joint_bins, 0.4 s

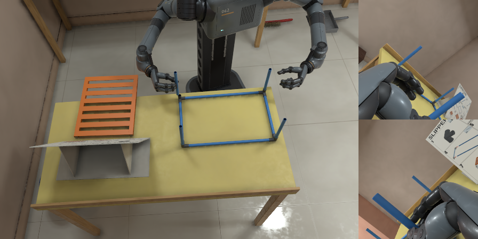R joints -57 12 43 135 133 -52 5, 296 -375 919, 56 83 -2, 83 -56 4, 7, tips 18 31 124, 24 55 125, 6 54 124, -14 43 56. L joints -12 57 -7 123 141 -39 3, 421 116 903, -24 -97 1, -97 24 -1, 39, tips 17 -19 123, 26 -75 125, 6 -75 125, -13 -40 66. Torso joints 568. Base. Camera 1136 -540 2051, -50 10 -86, 30 95 -6

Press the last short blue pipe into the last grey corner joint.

129 119 124 127 129 123 118 0 128 128 128 128 128 128 128 128 128 128 128 128 128 128 128 128 128 128 128 106 128 128 128 128 128 128 128 128 128 128 128 128 128 128 128 128
